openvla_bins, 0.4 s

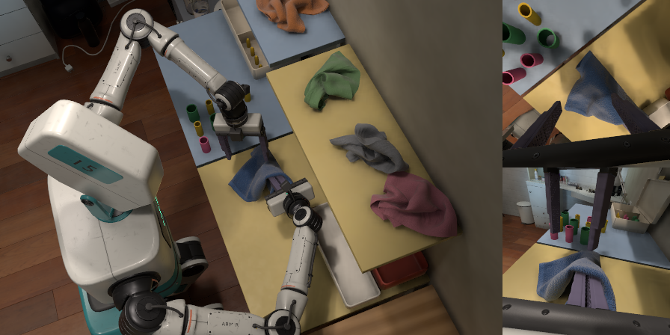R 58 16 1625, -34 -47 81, 90 -42 14, 4. L -11 -37 1616, 17 58 80, 97 3 -23, 102. Base. Camera 1515, -9 -47 -88

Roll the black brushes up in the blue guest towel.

128 128 128 128 128 128 0 136 126 133 124 94 84 203 128 128 128
